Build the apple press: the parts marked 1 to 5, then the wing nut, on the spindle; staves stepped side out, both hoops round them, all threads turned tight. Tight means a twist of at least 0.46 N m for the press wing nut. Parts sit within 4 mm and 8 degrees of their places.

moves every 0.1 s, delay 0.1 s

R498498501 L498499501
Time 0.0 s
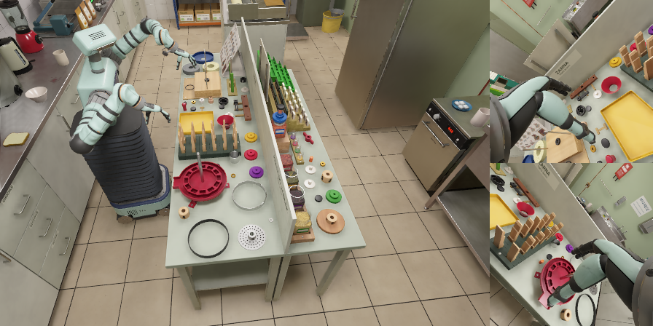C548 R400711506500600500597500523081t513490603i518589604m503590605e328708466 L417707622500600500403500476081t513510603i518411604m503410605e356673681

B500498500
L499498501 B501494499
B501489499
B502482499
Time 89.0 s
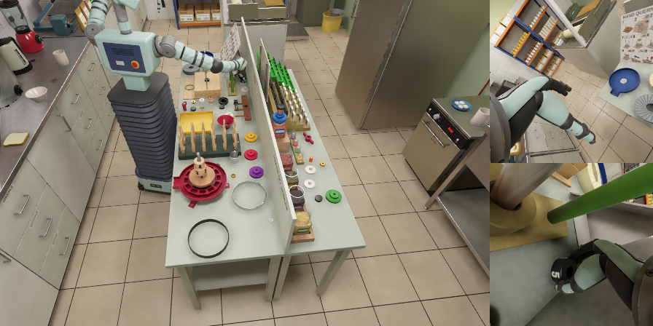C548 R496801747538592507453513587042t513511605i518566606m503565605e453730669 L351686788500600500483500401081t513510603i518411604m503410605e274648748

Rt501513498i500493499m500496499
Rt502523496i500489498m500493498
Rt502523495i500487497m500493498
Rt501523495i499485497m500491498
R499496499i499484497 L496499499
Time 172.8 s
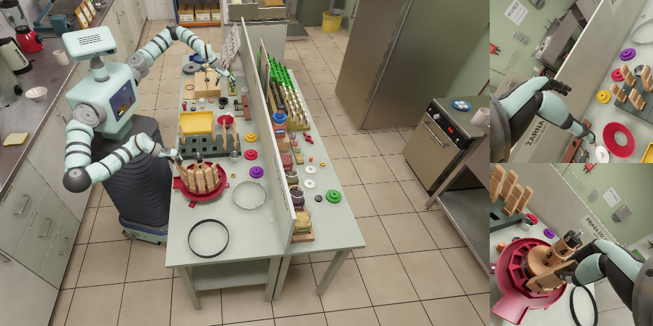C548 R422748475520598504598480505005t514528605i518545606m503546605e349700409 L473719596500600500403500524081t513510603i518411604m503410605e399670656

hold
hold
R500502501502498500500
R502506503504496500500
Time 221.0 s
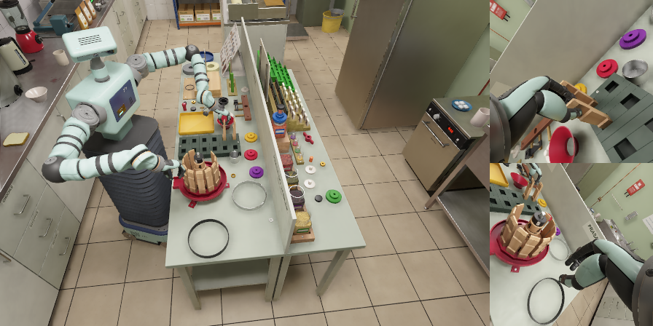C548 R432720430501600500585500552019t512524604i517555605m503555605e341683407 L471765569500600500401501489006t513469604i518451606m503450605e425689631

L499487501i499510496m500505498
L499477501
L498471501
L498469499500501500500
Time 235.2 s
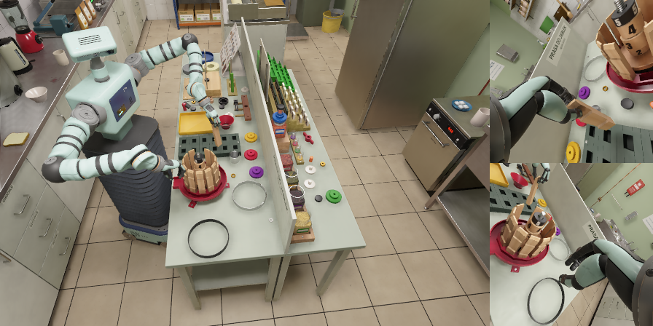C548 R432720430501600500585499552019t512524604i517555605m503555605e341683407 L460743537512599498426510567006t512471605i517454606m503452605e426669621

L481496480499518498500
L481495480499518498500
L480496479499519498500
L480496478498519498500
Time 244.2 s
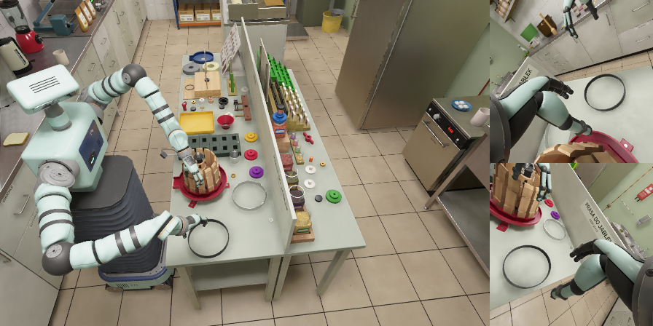C548 R456740381495600507576500565074t512496604i517583605m503582605e375694333 L445745443494599490421501561074t512504605i518417606m503418605e394650499

R509530501504508502500 L503524493497481502500
R508531502504508502500 L502523493497481501500
R508530502504508503500 L501522493496482501500
R508530502504508503500 L502522494496482501500e514533506
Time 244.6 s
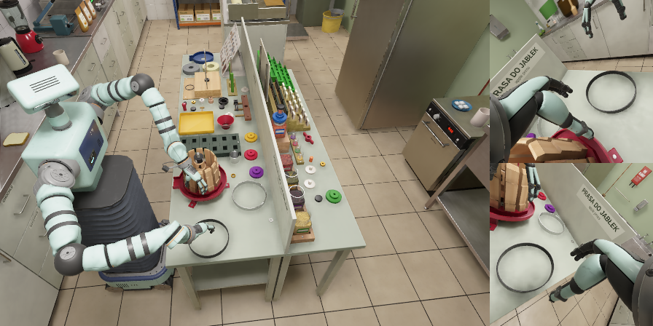C548 R460754381491599514583499556076t512495604i517584605m503583605e378702336 L447756439495598483407501536076t512505605i518417605m503417605e399661499

R508530503504508502500 L502523494496482500500e514538507
R508530502504508501500 L502523494496482500500e511541504
R508531502504508501500 L501524494496482500500e509543503
R508530501504508502500 L502523493496481500500e506544500
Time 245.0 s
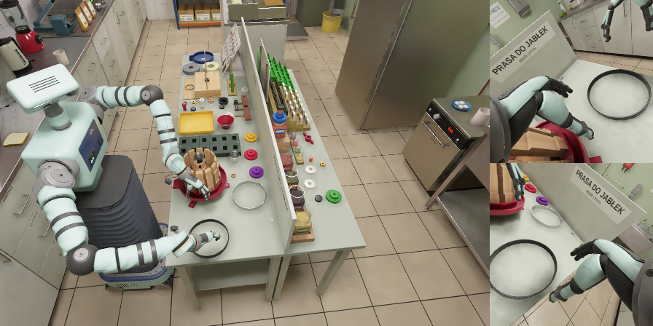C548 R464768382490597522589499545076t512495604i517584605m503583605e381710340 L448766436499597477400501509076t513505605i518417605m503417605e405678501

R508530502504507502500 L502525493496481499500e503547496
R507529502504506501500 L502527492496482499500e499549494
R505526501503506500500 L502527492496482499500e494545489
R504522502502505500500 L501529493496482498500e490546486
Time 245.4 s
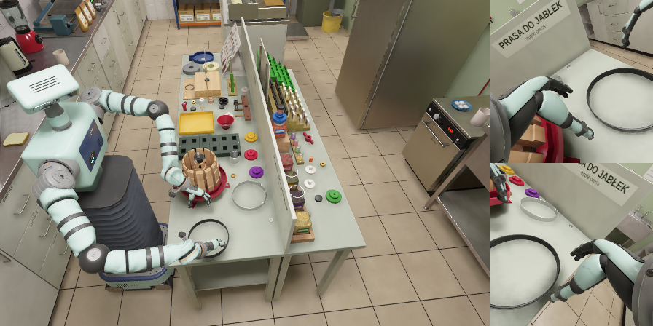C548 R468782383489595529593500536076t512495604i517584605m503583605e384719346 L450778432506596472402501480076t513505605i518417605m503417605e404698499

R502519502502503500500 L501529494496484498500e488544483
R501515501501502500500 L500524496497488498500e487537487
R500510501501502500500 L499517498498492499500e489529492
R499504501 L499509500499496499500e493519497
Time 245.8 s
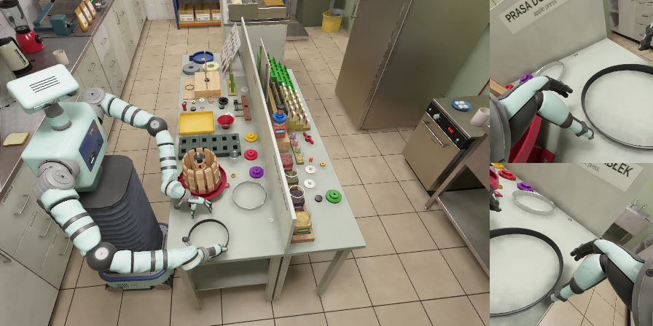C548 R469791383490594532595499532076t512495604i517584605m503583605e385725349 L451790429514594470409501459076t513505605i518417605m503417605e399714494

R499500501 L499502501e496510499
Le498504500
hold
hold
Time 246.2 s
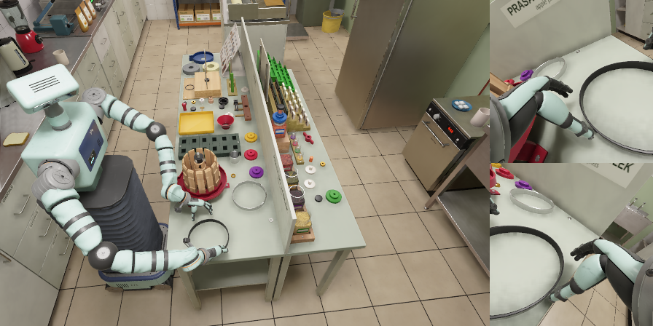C548 R469792383490594533595499531076t512495604i517584605m503583605e385725350 L451792429516594470410501457076t513505605i518417605m503417605e399716494

hold
hold
R499497502
R499497503
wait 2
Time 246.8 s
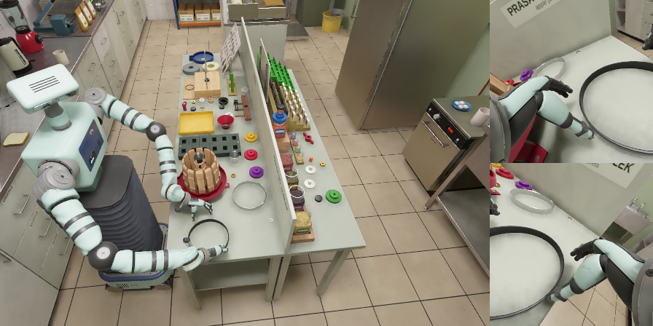C548 R470792384490594533595499531076t512495604i517584605m503583605e385725350 L451792429516594470410501457076t513505605i518417605m503417605e399716494

hold
R499506500 L499506500e495511497
R499515499 L500514500e490520496
R499517499 L500517501500499500500e488522495
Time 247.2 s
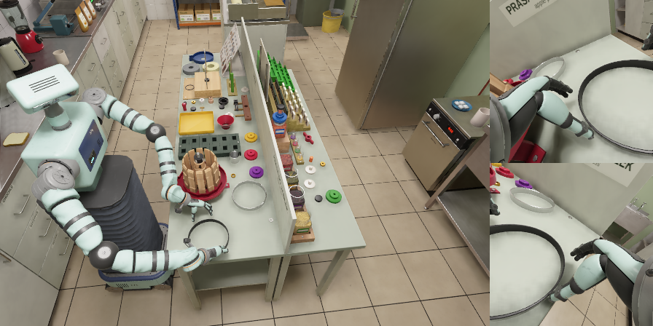C548 R470795383490594533595499531076t512495604i517584605m503583605e385727352 L451795429516594470410501457076t513505605i518417605m503417605e397720494

R499515501 L499515500e487520495
R498509502 L499510500499500500500e491514496
R498503502 L499504500e494508497
R497500504 L499500499e494506495
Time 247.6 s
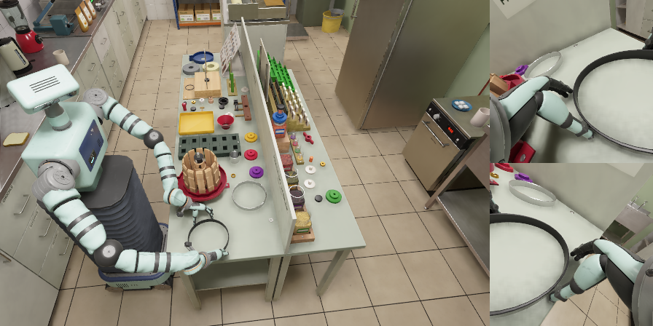C548 R470801384490594533595499531076t512495604i517584605m503583605e386730355 L452801429515594469410501457076t513505605i518417605m503417605e393727492

R497498506t500502500i500498500m500499500 L500498497t500499500i500502500m500502500e494504492
R497498507i500499500 L500498495t501500500i500501500m500501500e494503490
R497498506 L501499495t501500500e495502490
R497498505 L500498497
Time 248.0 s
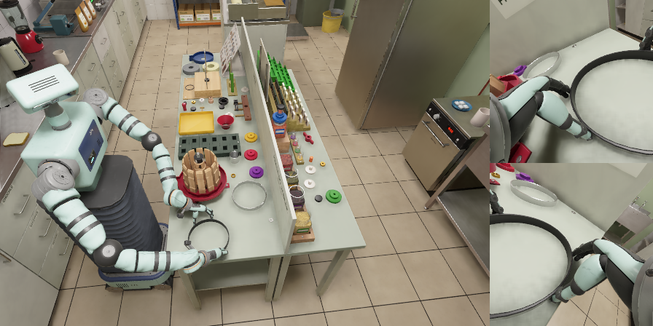C548 R469801385490594533595499531075t509496604i516584605m503582605e385730354 L452801427515594469410501457076t509506604i517417605m503418605e391728489

hold
R498498504500500500500
hold
hold
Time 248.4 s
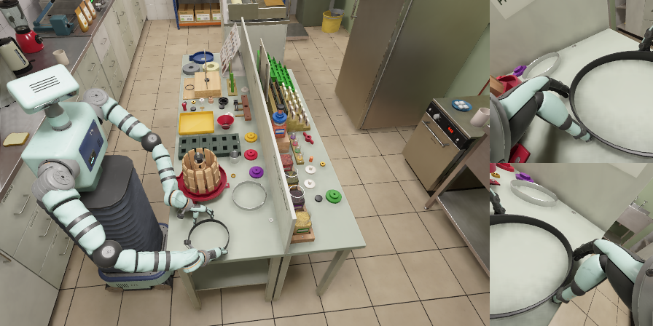C548 R469801385490594532595499531075t508496604i515584605m503582605e385730354 L453801427515594469410501457076t508506604i516416605m503418605e391728489

R499487505 L499487500
R499474508500500500500 L500474502500501500500
R498461513500501500500 L501461508
R498452518e502468484 L501452513e521476528
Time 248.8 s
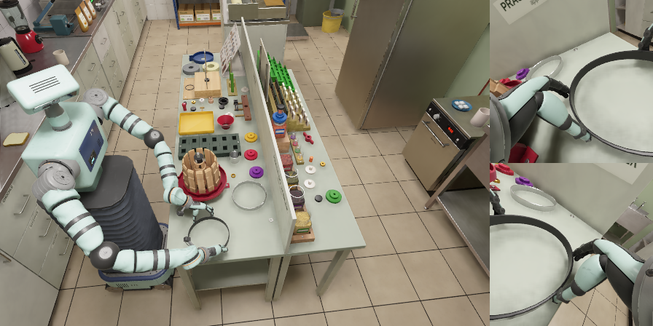C548 R469792387491594532595499530075t507496604i515585605m503582605e385724349 L453792429515594470410501457077t508506604i516416605m503418605e396724496

R498448521501501500500e504466488 L501448516499502500500e520472529
R498448522501501500500 L502448518e516473529
R499448523501501500500 L502448519500502500500e513473528
R498450524500501500500 L502449520500502500500e511473527
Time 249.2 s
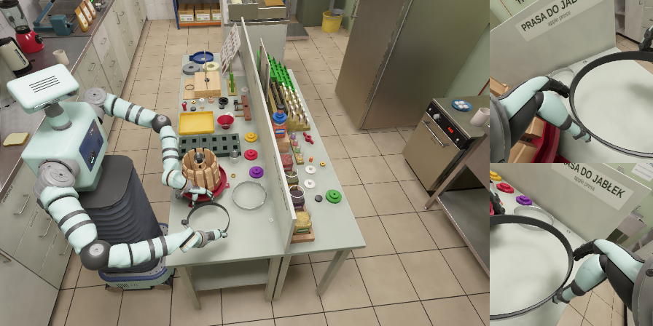C548 R469770395492594533596499528075t507496604i515585605m503582605e386709344 L454771437515594469409501459077t507506604i515416605m503418605e403712510

R497450527500501500500 L501450522500502500500e508472530
R497451530501501500500 L499452525500502500500e506473530
R495453532501501501500 L498453528500502500500e503473532
R493455535501502500500 L498455531500502500500
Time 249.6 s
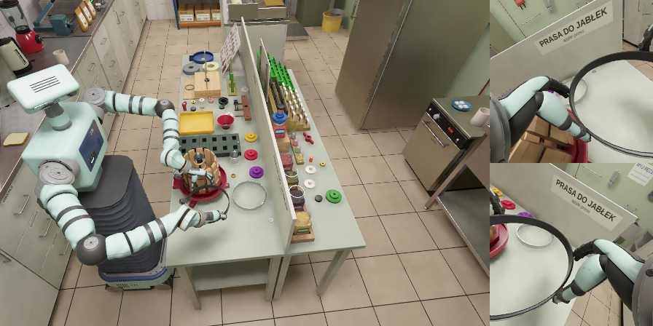C548 R468751406492594533597499525075t507496604i515585605m503582605e389698344 L454751448514594469408501461077t507506604i515416605m503418605e406701524

R492457538501502500500 L496458534500503500500
R490461541 L494461537
R488465544500501500500 L492465540500502500500
R487470547 L490470543500502501500
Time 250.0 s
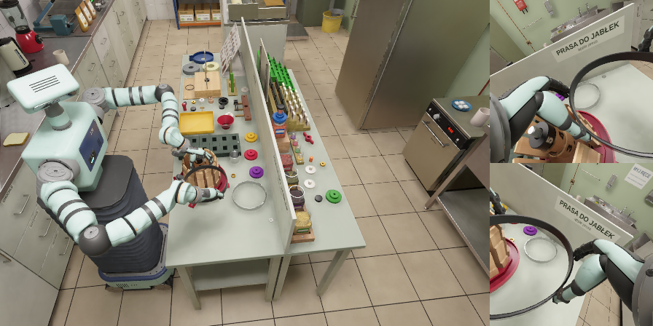C548 R465735422493594533597499522075t507496604i515585605m503582605e393691348 L452735464513594468407501464077t507506604i515416605m503418605e403691542

R485476550501501500500 L488477546500502501500
R484484552501502500500 L487484548500502500500
R482493553 L486493549500502500500
R481502552500501500500 L484503548500502500500
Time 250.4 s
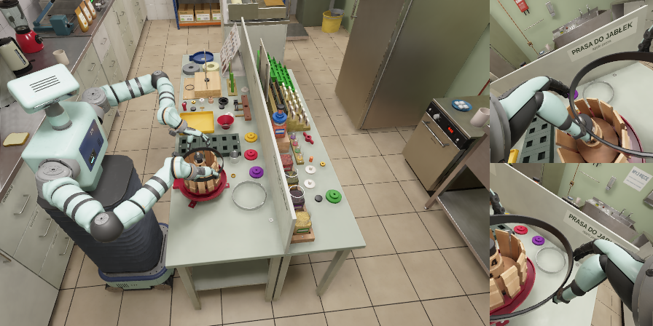C548 R459729442494594533598499520075t507496604i515585605m503582605e401688358 L447729485512594468406501467077t507506604i515416605m503418605e392687561

R482513548 L485515544
R484524542501501500500 L487524537500502500500
R488533528 L491532523
R493537514 L494537510
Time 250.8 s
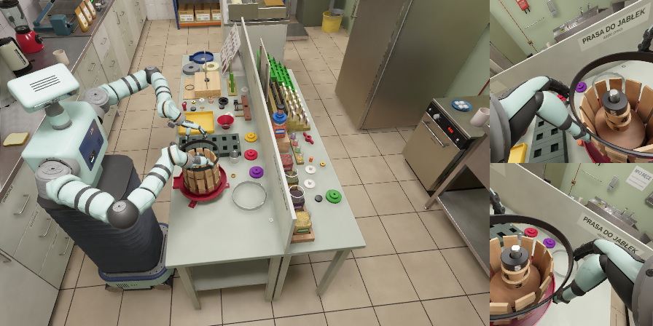C548 R453739459495594533598499518075t507496604i515585605m503582605e407694369 L442739502512594468405501469077t507506604i515416605m503418605e380693575

R496536505 L497536501e499519500
R497530501 L498530497
R497519501 L498519496
R497508502 L498508497
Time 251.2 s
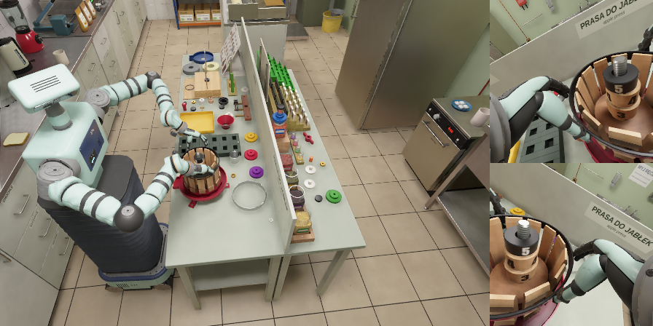C548 R452753460495594533598499518075t507496604i515585605m503582605e407703370 L442753502512594468405501469077t507506604i515416605m503418605e380700575

R497502502 L498502498
hold
R498498502
hold
hold
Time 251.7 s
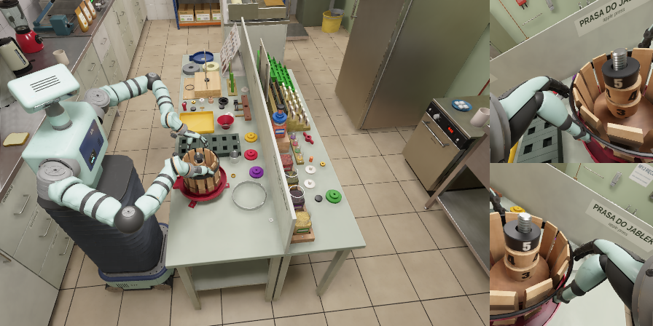C548 R452753460495594533598499518075t507496604i515585605m503582605e407704370 L442754503512594468405501469077t507506604i515416605m503418605e379700575

hold
R496503501 L497502497
R496508501 L496507496
R497511501e500505503 L497511496
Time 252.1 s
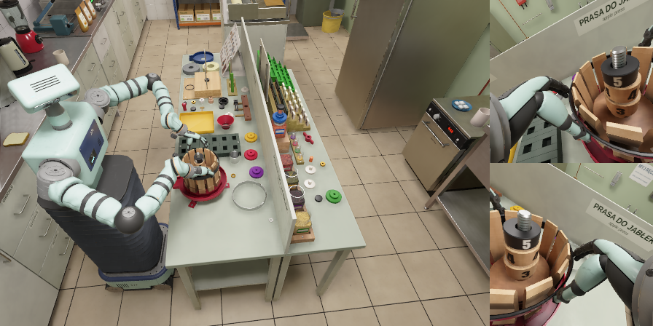C548 R452756460495594533598499518075t507496604i515585605m503582605e406705370 L441756502512594468405501469077t507506604i515416605m503418605e379702574

R497513502 L498514497
R498519502 L499519497
R498526502 L498525497
R498526502 L498526497
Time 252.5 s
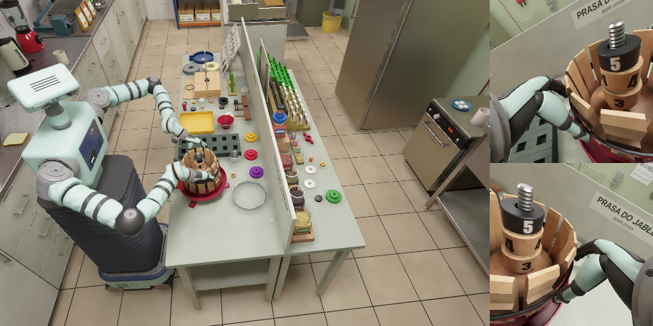C548 R452765460495594533598499518075t507496604i515585605m503582605e406710371 L441765502512594468405501469077t507506604i515416605m503418605e379708573

R498523501 L498523497
R497517501 L498516498
R498510501 L498510498
R498503501 L498504498
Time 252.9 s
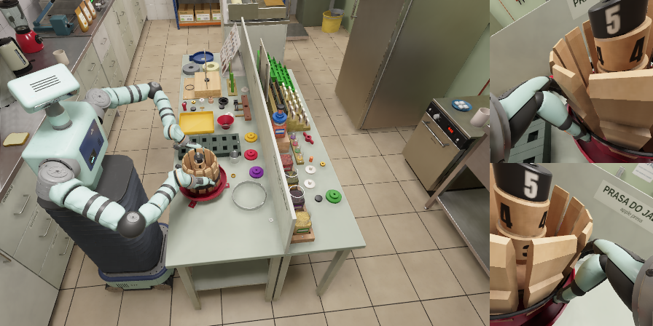C548 R452773459495594533598499518075t508496604i515585605m503582605e404715372 L441773503512594468405501469077t508506604i516416605m503418605e378713572

R498499501
R498499501 L499499498
hold
R499499501
R500499498 L498498501
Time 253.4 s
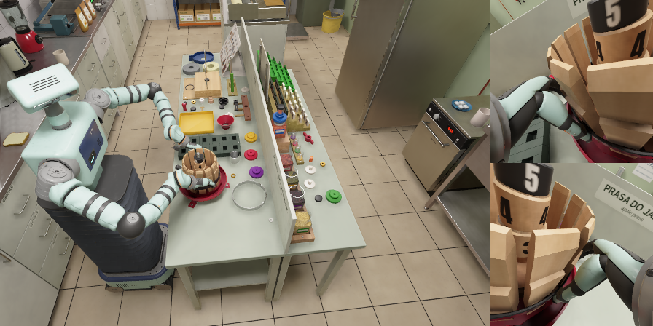C548 R452773459495594533598499518075t508496604i515585605m503582605e404716372 L441774503512594468405501469078t508507604i516416605m503418605e378713572

R500498495 L497498505
R500498493t503501501m500501500 L497499505i501501501m500499500
R500498494t502499501i501500501m500502500 L498499504i500499500m500498500
R500499496t501498500 L498498504t501500500
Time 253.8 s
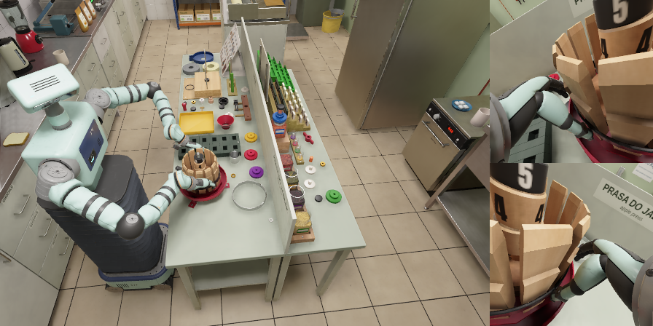C548 R452773457495594534598499518074t512496604i517583605m503583605e403715371 L440774504512594468405501469076t512506605i518417606m503417605e377713574

R500499496i500501500 L498498503
hold
hold
L499498500
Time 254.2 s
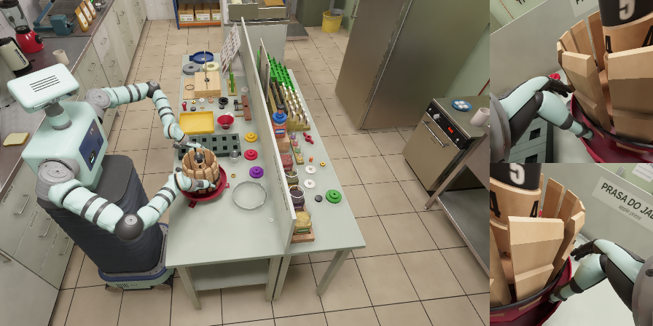C548 R453774456495594534598499518077t513494604i518584605m503584605e403715370 L440774505512594468405501469077t513506605i518416605m503416605e376713574

hold
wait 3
R499499498 L499499499
hold
L499498499
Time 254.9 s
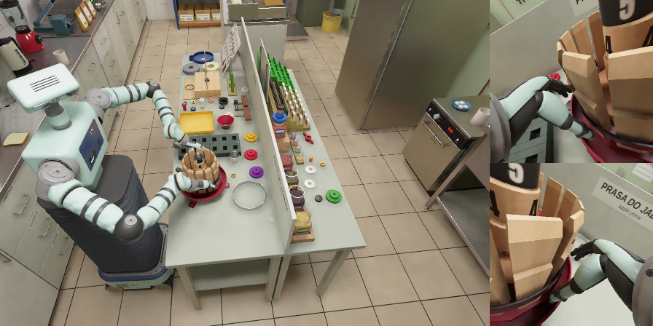C548 R453774456495594534598499518078t512494604i518585605m503584605e403715370 L440774505512594468405501469077t513506605i518416605m503416605e376712574

L499498499
hold
R499492498 L498492502
R499481494 L497481505e500484505
R500467493e503476492 L497467506
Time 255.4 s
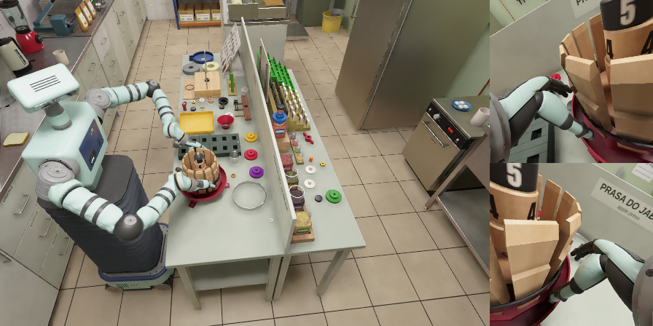C548 R453770455495594534598499518078t512494604i518585605m503584605e403713368 L440770506512594468405501469077t513506605i518416605m503416605e376709576

R500454495e504469492 L497455504
R499447497e504466494 L498447502
R498445499e503464495 L499445501
R499444500 L499444499
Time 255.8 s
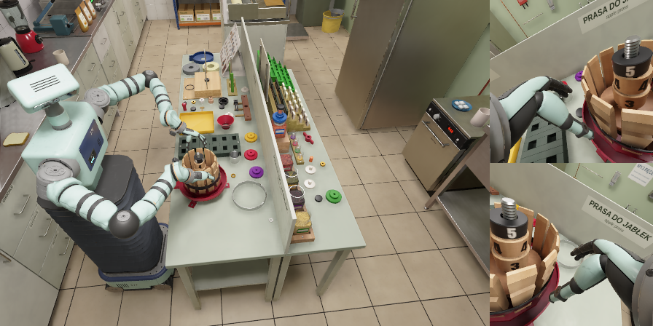C548 R453749453495594534598499518078t512494604i518585605m503584605e405698365 L439749508512594468405501469077t513506605i518416605m503416605e375695579

R499444500 L499445499
R499445500 L499444499
R499445500 L499444499
R499444500 L499445499
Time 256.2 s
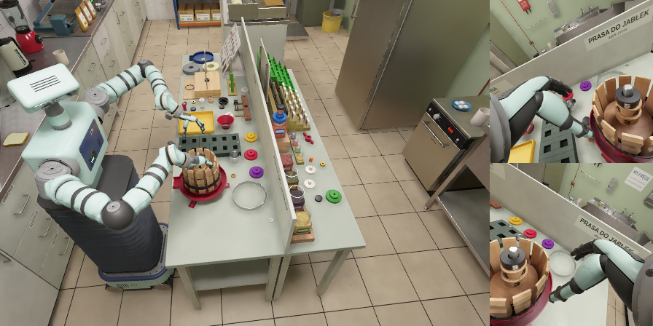C548 R453725453495594534598499518078t512494604i518585605m503584605e404684364 L439725508512594468405501469077t513506605i518416605m503416605e373682579

R498444500 L500444499
R498445500 L500445499
R499447501 L499447499
R499453501 L499454498
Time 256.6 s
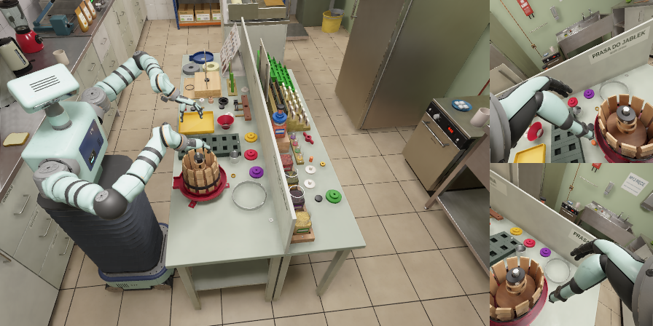C548 R453701454495594534598499518078t512494604i518585605m503584605e403671366 L439701507512594468405501469077t513506605i518416605m503416605e372671577

R499464500 L499464498
R499478500 L499477499
R499490500
hold
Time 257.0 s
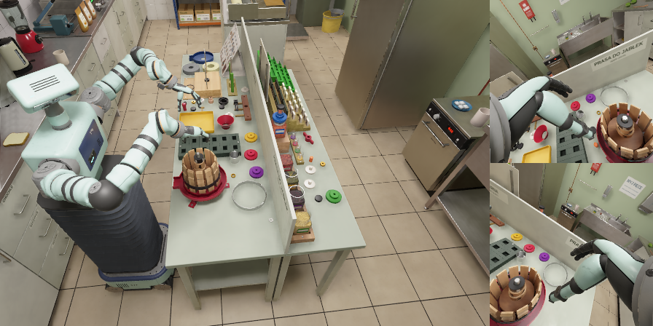C548 R453691454495594534598499518078t512494604i518585605m503584605e402666368 L439691507512594468405501469077t513506605i518416605m503416605e372666576

hold
hold
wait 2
R499502499e501504501 L499502499e501502499
R499508499e503510501 L500508499500500501500e502508499
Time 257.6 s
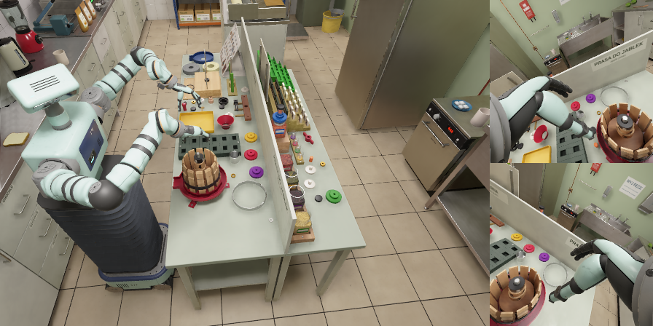C548 R453692454495594534598499518078t512494604i518585605m503584605e402666368 L440692507512594468405501469077t513506605i518416605m503416605e372666576

R500515500e504517500 L500514500e504516500
R501519500e505521500 L501518500e505521501
R500523499e506524499 L500523500e505524502
R499524499500500501500e506524498 L499524499e504523502
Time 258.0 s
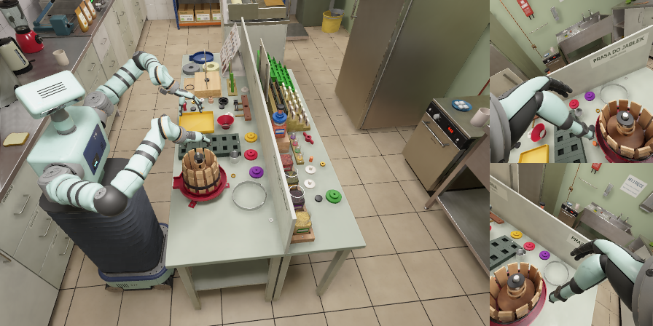C548 R454701454494594534598499518078t512494604i518585605m503584605e404675367 L440701507511594468405500469077t513506605i518416605m503416605e374675576

R499522500e506523499 L499522499e504522502
R499519500e506522500 L498519499e505522501
R499519499e506522499 L498519500e505522501
R498519499e506522499 L499518500e505521501
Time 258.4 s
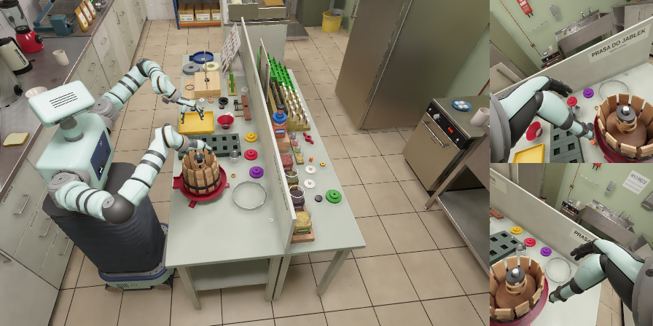C548 R454710454494594534598500518078t512494604i518585605m503584605e406682367 L440710507511594468405500469077t513506605i518416605m503416605e375682577

R499518500e506521499 L500518499e506521501
R499515500e506519500 L499516499e506520501
R499512499e505517500 L499513500e504517501
R498517499e506520499 L498516500e505519500
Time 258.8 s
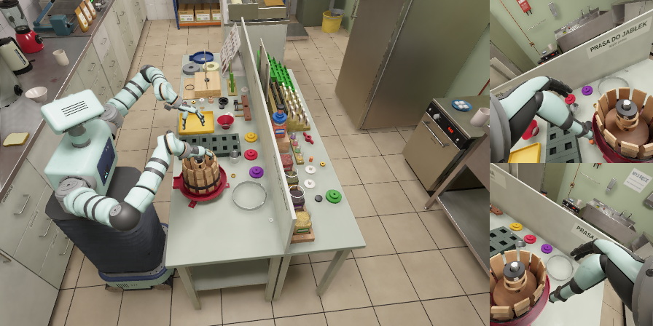C548 R454719454494594534598500518078t512494604i518585605m503584605e408693366 L441719507511594468405500469077t513506605i518416605m503416605e377693578

R498520500e507523499 L498519499500500501500e507523501
R499517500e507522499 L499517499e507522501
R499517499e507521499 L499517500e506521501
R498517499e507520499 L498517500e505522502
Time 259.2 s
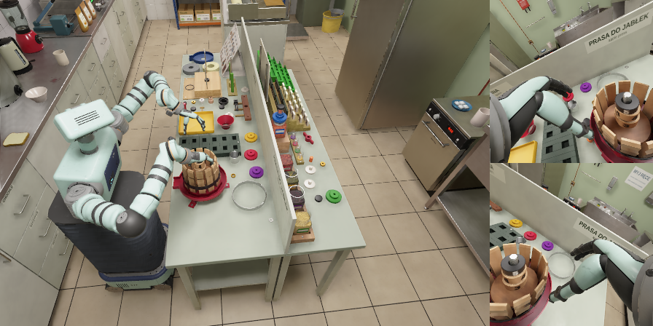C548 R454728454494594534598500518078t512494604i518585605m503584605e411702365 L441728507510594468405499469077t513506605i518416605m503416605e379702579

R498517500e507521499 L498517499e506523502
R497516500e508522499 L498516499500500499500e507524501
R497511500500500499500e507520500 L498511499e507522501
R497505499e505512500 L497505499e505514500
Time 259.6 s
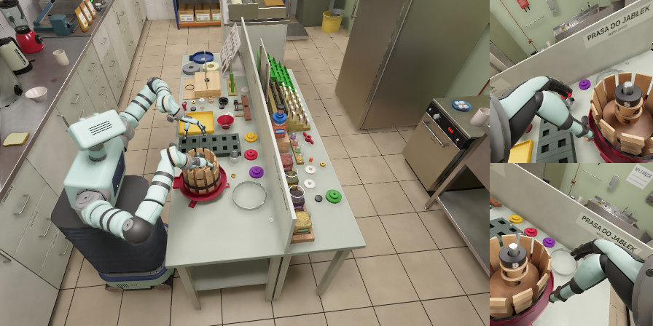C548 R453735454494594534598500518078t512494604i518585605m503584605e414711364 L440735507511594468405500469077t513506605i518416605m503416605e381712580

R497499499 L496499500
hold
hold
hold
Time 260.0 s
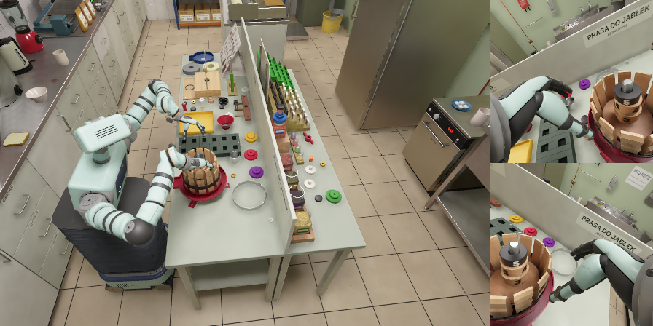C548 R452735454495594534598499518078t512494604i518585605m503584605e414711364 L439735507511594468405501469077t513506605i518416605m503416605e381712580

hold
R507507498500501500500t500501500i500499500 L510507502500501500500t500499500i500501500m500501500
R513513497500502500500 L519513505500502499500
R520519496500503500500 L528518507500503500500
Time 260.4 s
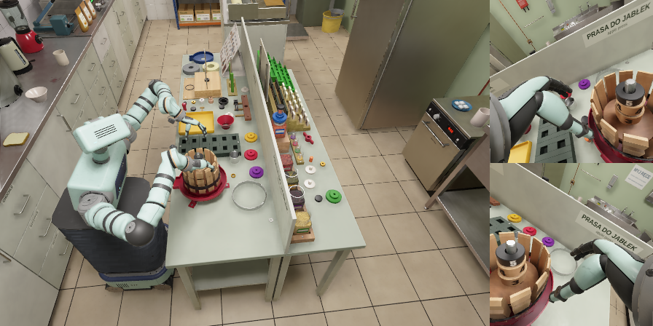C548 R455737454495594534599499517077t513495604i517584605m503584605e414712364 L442737508511594468405500470076t513505605i518416605m503416605e381713580

R524524495500504500500 L535523508500504500500
R527526494500505500500 L539526504500505499500
R528527493500505499500 L540527499500505499500
R529527493500506499500 L540527493500505499500
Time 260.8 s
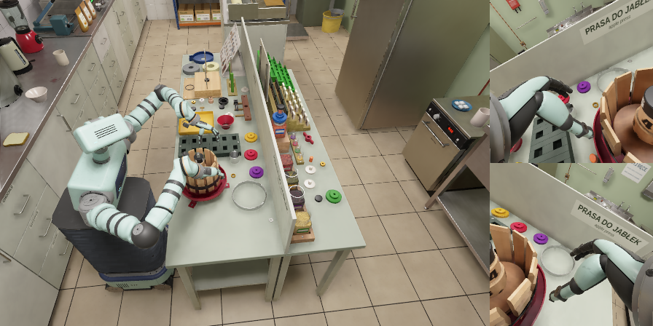C548 R466748452497594534599500511076t513495604i517584605m503584605e417718365 L458748511508594467403500476075t513505605i518417605m503417605e387721579

R529528493500506500500 L540526488500505499500
R529528493500506500500 L539526485500506499500
R529527493500506499500 L538526483500506499500
R529527493501507499500 L537526482500506499500
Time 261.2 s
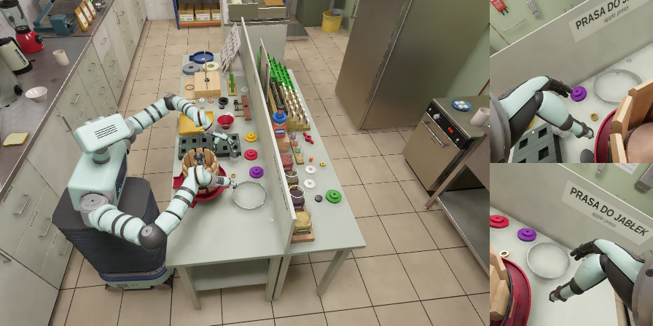C548 R482762449500594534600500501076t513495604i517584605m503584605e421728368 L478761505505594466401500486075t513505605i518417605m503417605e401733570

R529528494501507499500 L537527482500506499500
R528528494500506499500 L537528482500506499500
R527528494500506499500 L536529482500506499500
R526529494500506499500 L535529483500506499500
